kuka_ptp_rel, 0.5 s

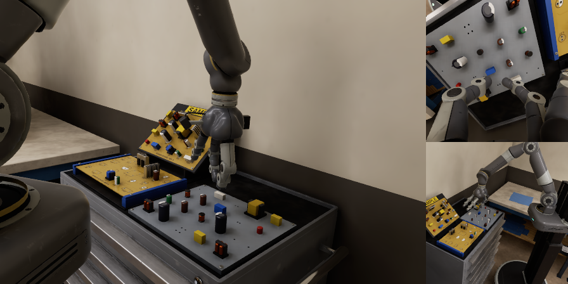R joints 24 30 7 108 -17 48 -59, 561 -153 87, 2 1 -100, 84 54 2, 20, tips 0 -23 176, 30 125 157, 0 21 178, -30 125 157. Torso joints 899. Base. Camera -177 -329 378, 93 25 -26, 27 -96 5

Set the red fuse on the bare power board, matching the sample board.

PTP_REL {A1 3.35, A2 0.53, A3 -10.16, A4 2.45, A5 7.40, A6 -2.87, A7 21.48}
GRIP(20.8)
